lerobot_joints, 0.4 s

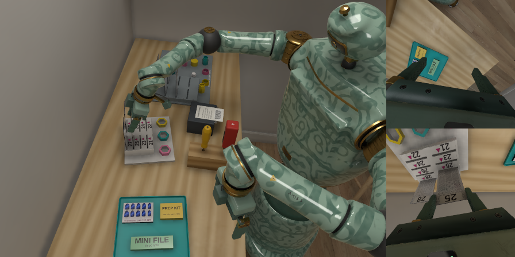R joints 98 27 -91 66 -136 91 -158, 685 -221 168, 34 -10 -93, 15 99 -5, 68. L joints 116 45 -94 94 142 -119 89, 521 245 277, 0 0 -100, 0 100 0, 110. Torso joints 283. Base. Camera 761 548 955, -26 -63 -73, -95 30 8
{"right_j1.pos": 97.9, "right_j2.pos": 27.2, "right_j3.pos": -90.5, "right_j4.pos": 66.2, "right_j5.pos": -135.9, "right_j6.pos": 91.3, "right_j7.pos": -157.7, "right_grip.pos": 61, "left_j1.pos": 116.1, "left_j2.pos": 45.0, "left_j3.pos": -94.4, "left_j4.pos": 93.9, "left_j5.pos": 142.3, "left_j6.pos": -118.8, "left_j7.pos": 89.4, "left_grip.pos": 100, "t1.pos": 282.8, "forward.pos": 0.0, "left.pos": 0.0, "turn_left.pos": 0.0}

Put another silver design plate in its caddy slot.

{"right_j1.pos": 98.4, "right_j2.pos": 26.9, "right_j3.pos": -92.9, "right_j4.pos": 66.0, "right_j5.pos": -133.8, "right_j6.pos": 89.2, "right_j7.pos": -156.2, "right_grip.pos": 52, "left_j1.pos": 115.9, "left_j2.pos": 45.0, "left_j3.pos": -94.4, "left_j4.pos": 93.8, "left_j5.pos": 142.2, "left_j6.pos": -118.7, "left_j7.pos": 89.2, "left_grip.pos": 100, "t1.pos": 283.8, "forward.pos": 0.1, "left.pos": 0.0, "turn_left.pos": 0.0}
